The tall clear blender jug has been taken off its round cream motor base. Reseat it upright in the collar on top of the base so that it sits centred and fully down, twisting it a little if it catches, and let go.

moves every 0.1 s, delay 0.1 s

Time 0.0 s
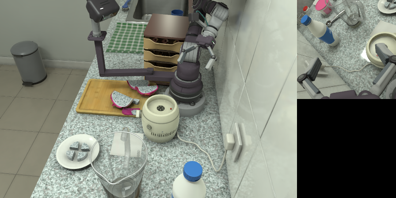C542 R538618417453556432430522568092e554602495

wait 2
R500499498500500499500
R500497494500499498500
R500494489500499496500
R499492484499499494500e494484486
R497490479499500492500e492480481
R493490474499500491500e490477476
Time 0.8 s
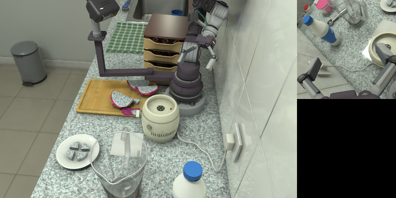C542 R537616414455558432430525567092e554599492

R488490469499502491500e490476471
R483491465499503491500e488476466
R476493461498506492500e487477461
R469497459498508493500e486480456
R462502458499510494500e486484453
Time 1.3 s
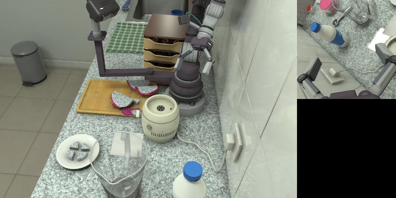C542 R532612401462563433436535569092e549589480

R456507459500512496500e485488450
R452512461501513499500
R449516465501514502500
R447520470502515504500
R447522475503514506500
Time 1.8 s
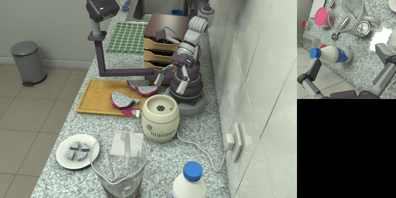C542 R514615384455566440451537579092e543584459

R450522480504513508500
R455521485504511509500
R461519489504510510500e494513468
R467517492503508509500
R474513495503506508500
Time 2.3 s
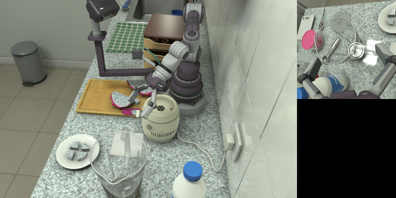C542 R494625376439564453463529588092e537588441

R481509497502504506500
R488505498502503504500
hold
hold
hold
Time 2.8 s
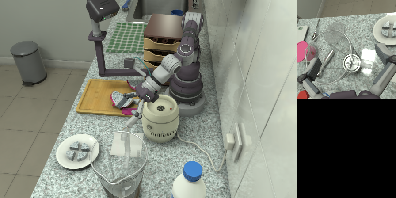C542 R486628375431560460467522592092e536592435

R500501500500500500486
R497504498
R494509496500500500460
R489516493500500500460
R486522491500500500460
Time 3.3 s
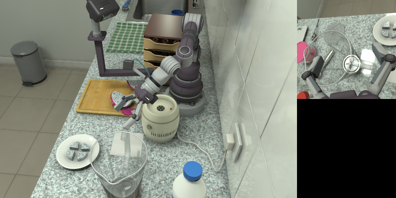C542 R485630374431560460467522592080e536592434

R486525491500500500463
R488524493500500500467
R491521494
R493519495500500500484
R495515496
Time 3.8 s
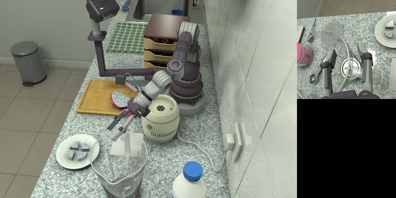C542 R480639371431560460467522592035e533597429

R496511497
R498506499
hold
R500501500
hold
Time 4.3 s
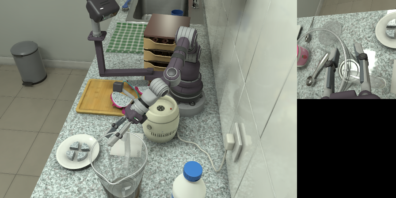C542 R478644370431560460467522592028e532599427

hold
R500500500500500500472
hold
hold
hold
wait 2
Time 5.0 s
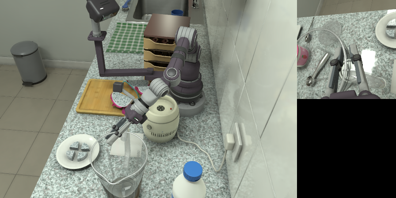C542 R478644370431560460467522592007e532599427

hold
hold
R500500500499500500500
R500497500
R500493500
R500486500498500499500
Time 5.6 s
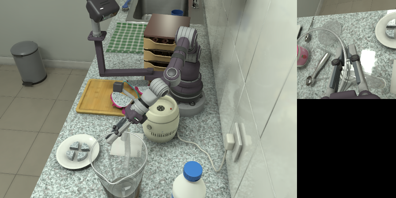C542 R478644370431560460467522592007e532599427

R501478502497500499500
R502472504
R503466506
R503469506
R503474505
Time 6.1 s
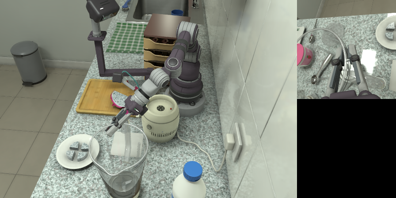C542 R479635371431560459466523591007e533596430

R502484504
hold
hold
hold
hold
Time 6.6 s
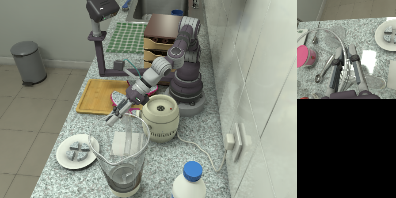C542 R480629373431560459467523591007e534594432

R500498500
R500496502498500499500
R501492507498501499500
R503487514498502499500
R505482521499503500500
R507478527499504500500
R510474532499504500500e506486528
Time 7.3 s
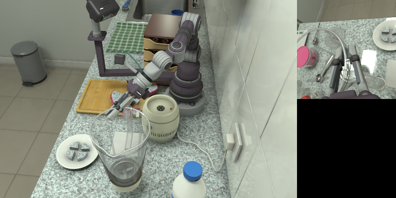C542 R481625376431560460468524592007e535591436

R513471538499504500500e507485534
R517469543500504500500
R520469548500504500500
R524471551
R526474553499504500500e523496547
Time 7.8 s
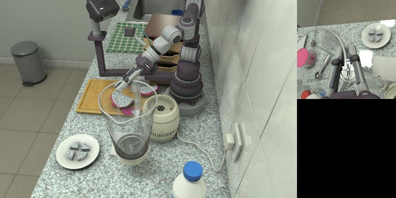C542 R487614392429560464472523593007e539585450

R528478554499504500500e527501546
R529482554500505500500e531507542
R530486552500505500500e532511539
R530491549500506500500e532515535
R528495546500506500500e530517530
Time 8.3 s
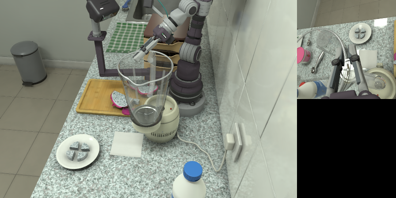C542 R498605415427561468477523595007e550586469

R526498542500507500500
R523500537499506500500
R520502531499506500500
R516503525499505500500
R511503518499504500500
